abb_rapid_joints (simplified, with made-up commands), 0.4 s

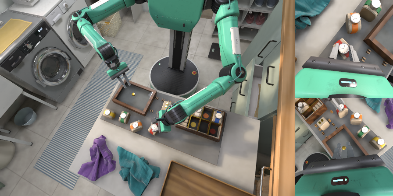R joints 79 47 -80 108 -98 57 2, 628 -112 197, 32 51 -80, 85 -53 0, 18. L joints 62 26 -60 69 -103 64 -30, 772 108 79, 27 -50 -82, -88 -47 0, 34. Torso joints 594. Camera 944 240 884, -36 -27 -89, -39 91 -12
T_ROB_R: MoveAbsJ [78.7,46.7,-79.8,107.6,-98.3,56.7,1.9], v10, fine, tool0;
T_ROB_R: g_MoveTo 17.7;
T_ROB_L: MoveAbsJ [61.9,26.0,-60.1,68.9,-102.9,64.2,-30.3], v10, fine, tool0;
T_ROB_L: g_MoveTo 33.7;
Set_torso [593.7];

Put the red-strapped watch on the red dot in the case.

T_ROB_R: MoveAbsJ [78.7,46.8,-79.8,107.6,-98.4,56.7,2.0], v10, fine, tool0;
T_ROB_L: MoveAbsJ [63.3,26.8,-59.8,70.6,-102.5,66.0,-28.9], v60, fine, tool0;
T_ROB_L: g_MoveTo 27.7;
